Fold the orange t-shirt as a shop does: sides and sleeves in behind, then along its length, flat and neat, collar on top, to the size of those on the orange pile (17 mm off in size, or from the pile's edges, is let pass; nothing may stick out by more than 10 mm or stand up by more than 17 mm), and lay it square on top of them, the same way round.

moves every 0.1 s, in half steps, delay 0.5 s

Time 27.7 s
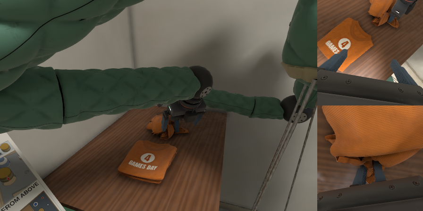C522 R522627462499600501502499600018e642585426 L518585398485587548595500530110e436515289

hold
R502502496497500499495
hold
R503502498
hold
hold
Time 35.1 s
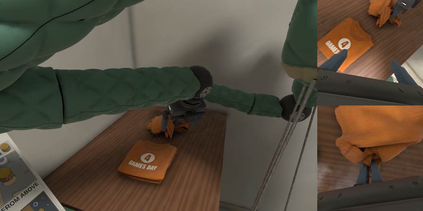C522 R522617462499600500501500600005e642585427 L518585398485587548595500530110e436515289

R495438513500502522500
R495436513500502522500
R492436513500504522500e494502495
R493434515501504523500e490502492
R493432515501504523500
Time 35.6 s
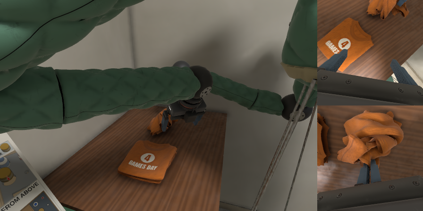C522 R520603464487599501503499600005e644584428 L518585398485587548595500530110e436515289

R493430515501504523500
R493428515501504523500
R493428515503506522500
R492428513504506519500
R491428511504506519500
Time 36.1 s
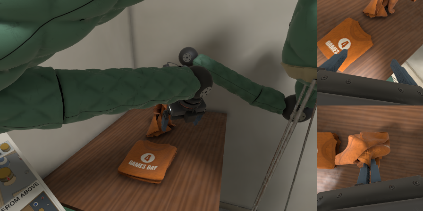C522 R517585469465594503506500600005e644585427 L518585398485587548595500530110e436515289

R491428511504506519500e473498499
R492428513505508518500e470498499
R492428513505508518500e471496503
R491426511505506518500e470496506
R491426511504506519500
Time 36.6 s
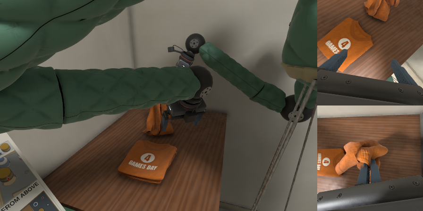C522 R515566473447585506511499599005e643585427 L518585398485587548595500530110e436515289

R493430512502506518500
R493430512504506517500
R493428512505508518500
R492430510505508518500e464494500
R492434510504506517500e462494502
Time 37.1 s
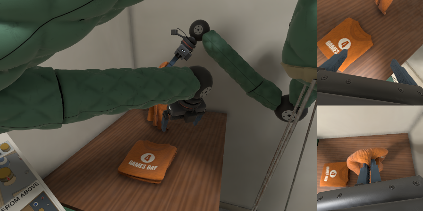C522 R511546476434574513517498598005e637584427 L518585398485587548595500530110e436515289

R492432510504506517500e463492506
R495434511504506517500e466490507
R495436511503506515500
R495438511503506515500
R497440509503506515500
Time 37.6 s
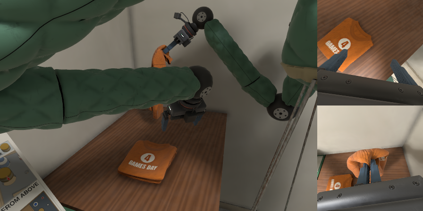C522 R509530479425563519523497597005e629583428 L518585398485587548595500530110e436515289

R497444507503504515500
R497446507505504514500
R496446508505504514500
R497452509503504512500e467492501
R498456508502506511500e467492498
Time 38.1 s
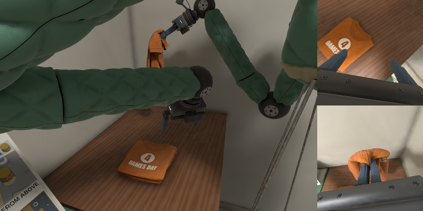C522 R506511482417550526529498596005e621581430 L518585398485587548595500530110e436515289

R499458506502504511500
R501472502500502507500
hold
hold
hold
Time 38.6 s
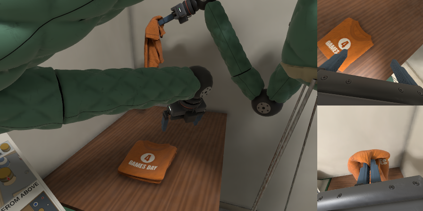C522 R504497484413539530533499595005e614579431 L518585398485587548595500530110e436515289

hold
hold
hold
hold
hold
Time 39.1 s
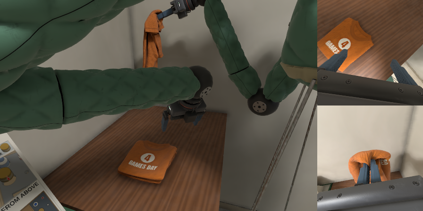C522 R503492485412535532535500594005e611578431 L518585398485587548595500530110e436515289

hold
hold
hold
hold
hold
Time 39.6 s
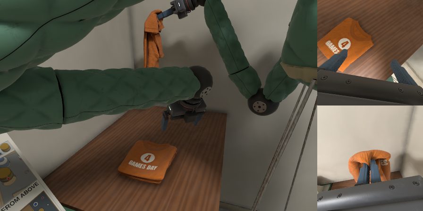C522 R503492485412535532535500594005e611578431 L518585398485587548595500530110e436515289

hold
hold
hold
hold
L504482517504498502500
